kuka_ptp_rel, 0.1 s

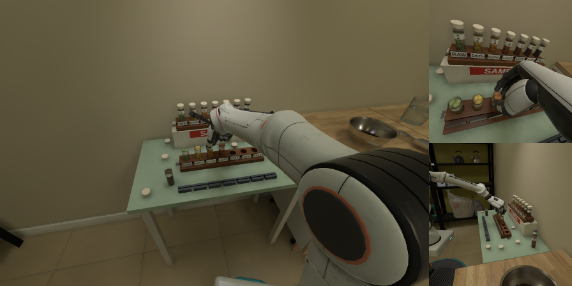R joints -24 6 107 -27 32 48, 645 268 113, 8 32 -94, 98 -20 1, 22, tips 22 43 177, 34 88 179, 8 86 178, -15 61 80, -31 60 72. Torso joints 355. Base. Head 7 38. Camera 27 168 614, 78 10 -62, 13 -99 0

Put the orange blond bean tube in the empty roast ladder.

PTP_REL {A1 -0.05, A2 0.12, A3 0.15, A4 -0.17, A5 -0.28, A6 0.36}
GRIP(7.1)
SET_thumb({thumb_x -1.2, thumb_y -0.2, thumb_z -0.7})
